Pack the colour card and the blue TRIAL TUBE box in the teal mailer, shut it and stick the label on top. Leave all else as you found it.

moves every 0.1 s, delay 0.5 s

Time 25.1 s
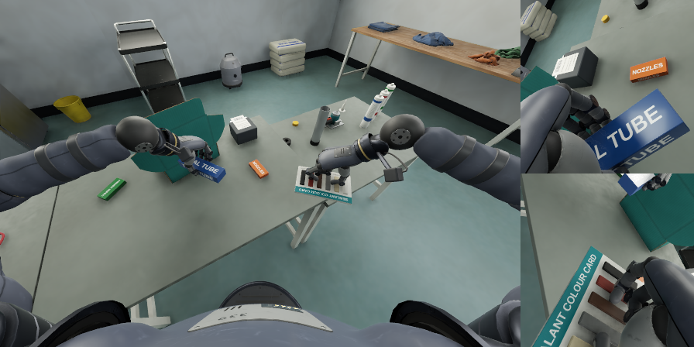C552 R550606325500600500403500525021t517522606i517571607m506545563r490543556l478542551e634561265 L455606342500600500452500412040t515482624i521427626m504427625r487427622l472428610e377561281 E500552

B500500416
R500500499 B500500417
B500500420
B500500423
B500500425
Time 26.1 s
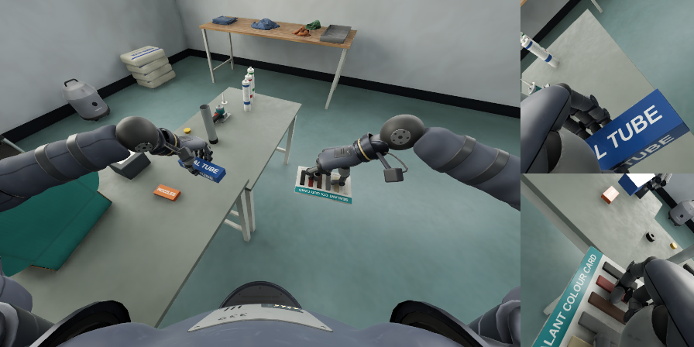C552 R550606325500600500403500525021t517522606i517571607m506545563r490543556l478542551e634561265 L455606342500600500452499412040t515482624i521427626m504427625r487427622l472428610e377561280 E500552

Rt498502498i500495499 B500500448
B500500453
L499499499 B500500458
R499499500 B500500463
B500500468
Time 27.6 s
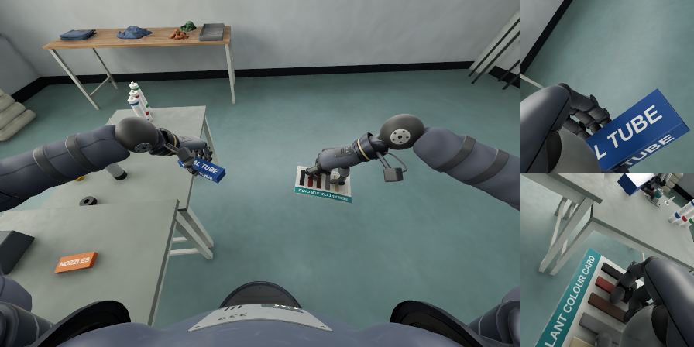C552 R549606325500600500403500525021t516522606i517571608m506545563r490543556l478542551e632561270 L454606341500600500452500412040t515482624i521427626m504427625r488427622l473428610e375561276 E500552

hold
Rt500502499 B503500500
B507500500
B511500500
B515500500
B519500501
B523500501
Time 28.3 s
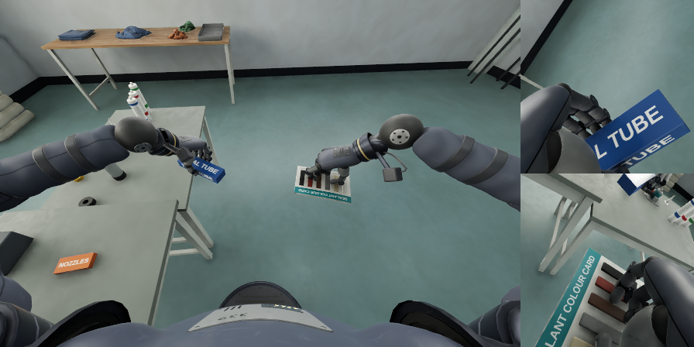C552 R549606325500600500403500525021t516522606i517571608m506545563r490543556l478542551e632561270 L454606342500600500452500412040t515482624i521427626m504427625r488427622l473427610e375561277 E500552

B526500501
B530500501
B533500501
B537500501
B540500501
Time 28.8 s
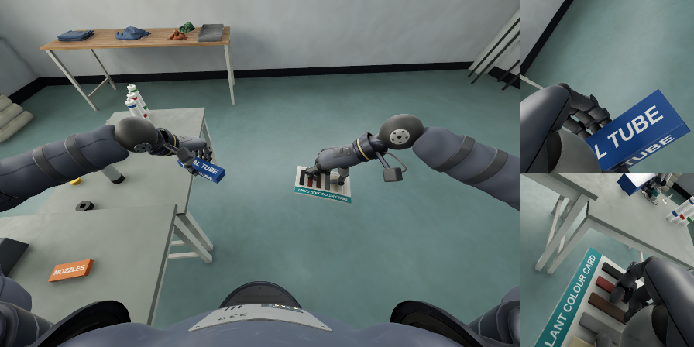C552 R549606325500600500403500525021t516522606i517571608m506545563r490543556l478542551e632561271 L454606342500600500452500412040t515482624i521427626m504427625r488427622l473427610e375561278 E500552

B544500502
B547500502
B550500502
B552500502
B555500502
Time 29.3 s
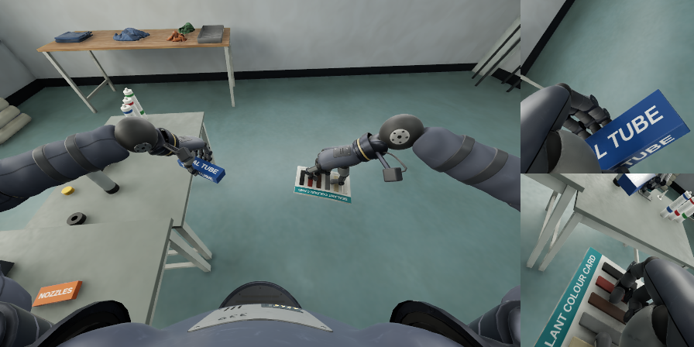C552 R549606325500600500403500525021t516522606i517571608m506545563r490543556l478542551e632561272 L454605342500600500452500412040t515482624i521427626m504427625r488427622l473427610e375561279 E500552

B558500502
B561500502
B563500502
B565500502
B567500502
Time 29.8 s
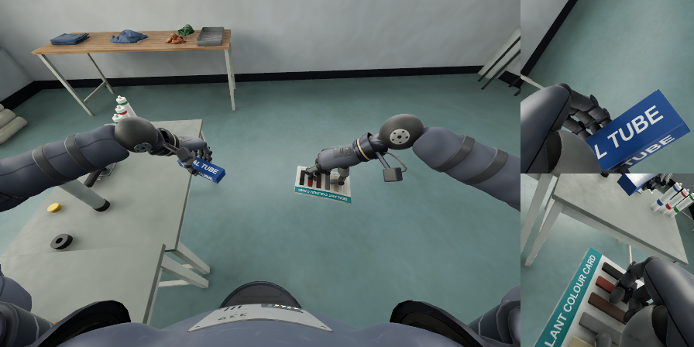C552 R549606325500600500403500525021t516522606i517571608m506545563r490543556l478542551e632561273 L454606342500600500452500412040t515482624i521427626m504427625r488427622l473427610e375561279 E500552

B569500502
B571500503
B572500503
B573500503
B574500502
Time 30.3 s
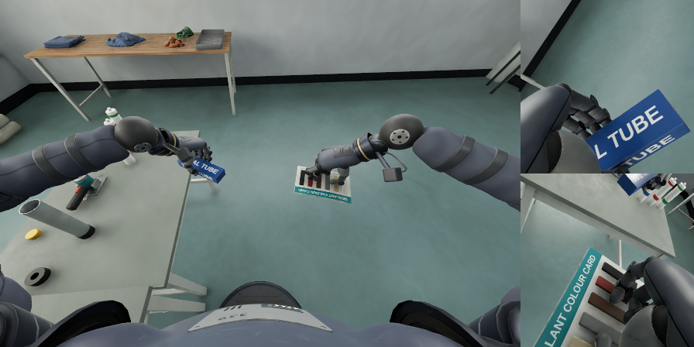C552 R549606325500600500403500525021t516522606i517571608m506545563r490543556l478542551e632561273 L454606341500600500452500412040t515482624i521427626m504427625r488427622l473427610e375561280 E500552

B575500502
B576500503
B577500503
B577500503
B577500503
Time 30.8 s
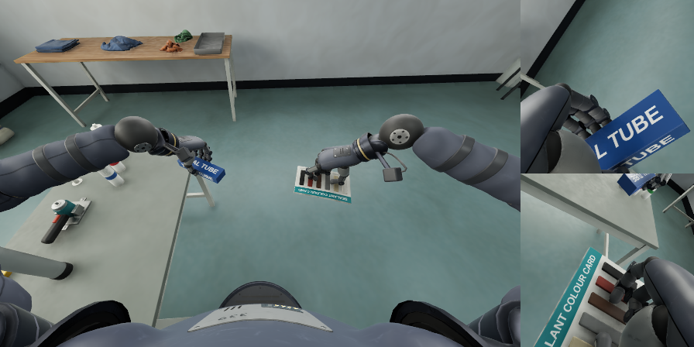C552 R549606325500600500403500525021t516522606i517571608m506545563r490543556l478542551e632561274 L454606341500600500452500412040t515482624i521427626m504427625r488427622l473427610e375561280 E500552

B576501503
B576500502
B576500501
B575500501
B574500503
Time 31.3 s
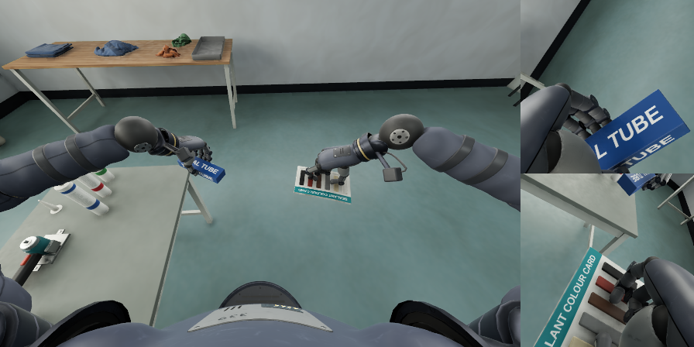C552 R549606325500600500403500525021t516522606i517571608m506545563r490543556l478542551e632561274 L454606341500600500452500412040t515482624i521427626m504427625r488427622l473427610e375561280 E500552

B573500502
B572500503
B570501503
B568501503
B567500501
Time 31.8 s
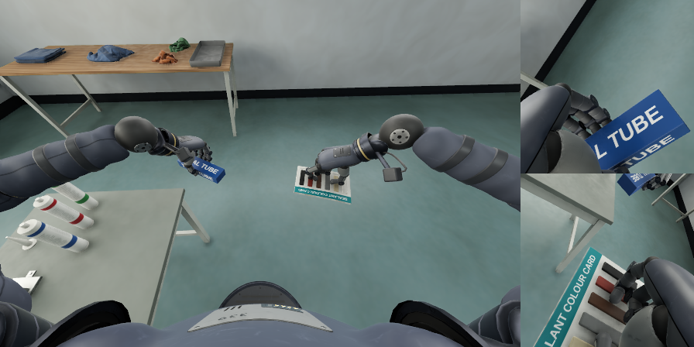C552 R549606325500600500403500525021t516522606i517571608m506545563r490543556l478542551e632561273 L454606341500600500452500412040t515482624i521427626m504427625r488427622l473427610e375561280 E500552

B565500499
B563500501
B560500502
B557500502
B555500502
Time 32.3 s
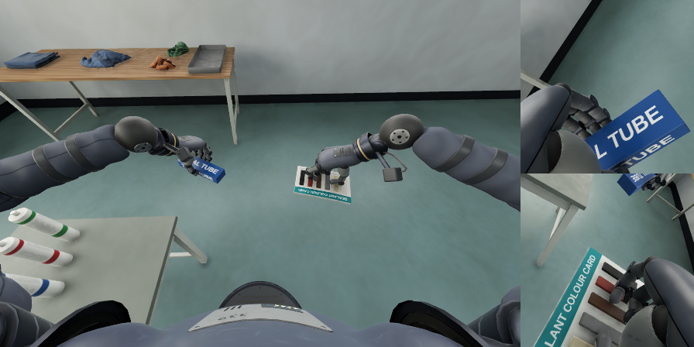C552 R549606325500600500403500525021t516522606i517571608m506545563r490543556l478542551e633561273 L454606341500600500452500412040t515482624i521427626m504427625r488427622l473427610e375561280 E500552

B552500502
B549500502
B546500502
B543500502
B540500501
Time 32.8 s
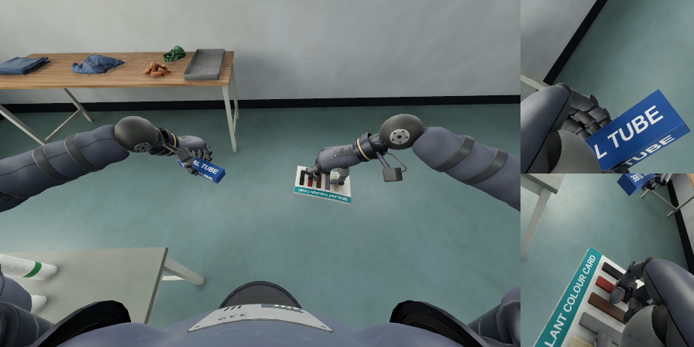C552 R549606325500600500403500525021t516522606i517571608m506545563r490543556l478542551e632561272 L454606341500600500452500412040t515482624i521427626m504427625r488427622l473427610e375561279 E500552

B536500501
B533500501
B529500501
B525500501
Rt500501500 B521500501
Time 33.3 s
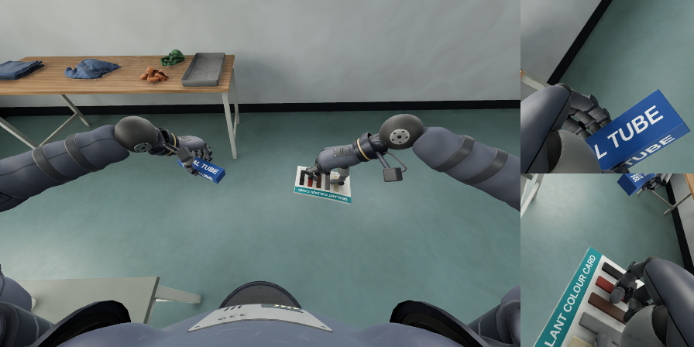C552 R549606325500600500403500525021t516522606i517571608m506545563r490543556l478542551e632561271 L454606341500600500452500412040t515482624i521427626m504427625r488427622l473427610e375561278 E500552

B518500500
B514500500
Rt500504499i501493498 B510500500
B507500500
hold
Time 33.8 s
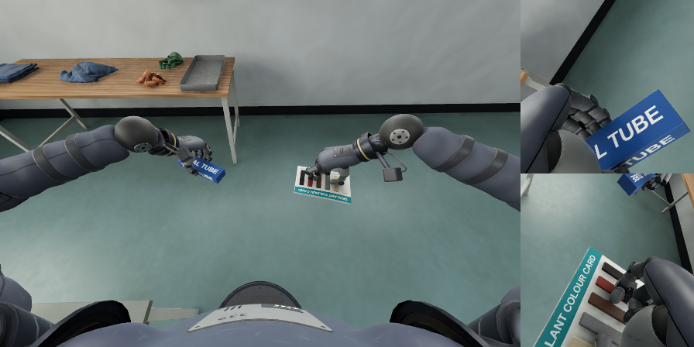C552 R549606325500600500403500525021t516522606i517571608m506545563r490543556l478542551e632561270 L454606341500600500452499412040t515482624i521427626m504427625r488427622l473427610e375561277 E500552

B502500501
B505500504
B510500508
B515500512
B520501516
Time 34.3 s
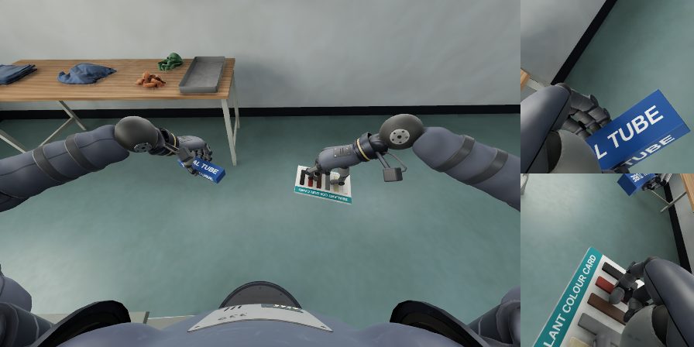C552 R549606325500600500403500525021t516521607i517570608m506545563r490543556l478542551e632561269 L454606341500600500452500412040t515482624i521427626m504427625r488427622l473427610e375561276 E500552

B524501519
B528501521
L499499500 B531501523
B535501527
R499500501 B539501530
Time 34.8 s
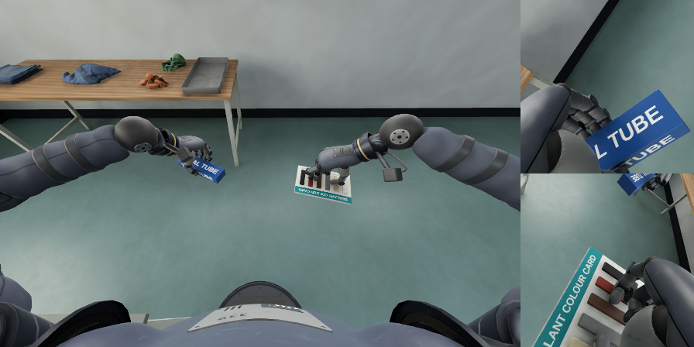C552 R549606325500600500403500525021t516521607i517570608m506545563r490543556l478542551e632561272 L454605342500600500452500412040t515482624i521427626m504427625r488427622l473427610e374561277 E500552

B543502533
B547502537
L499500500 B550502538
B553502539
B556502543
